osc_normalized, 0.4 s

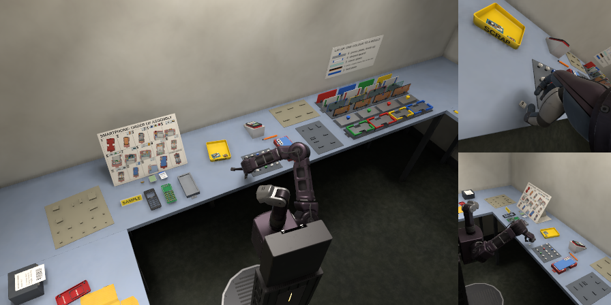R 498 -38 857, 0 0 -100, 89 -45 0, 11, tips 14 22 91, 15 56 92, 6 37 62, -8 34 56, -18 33 51. Base. Camera -626 445 2276, 66 -22 -72, -31 -95 1

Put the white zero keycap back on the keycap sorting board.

[-0.004, 0.001, -0.074, 0.001, 0.000, -0.047, 0.74, 0.002, 0.007, -0.004, 0.000, 0.000, 0.000, 0.000, 0.000, 0.000, 0.000, 0.000, 0.000, 0.000, 0.000, 0.000, 0.000, 0.000, 0.000]
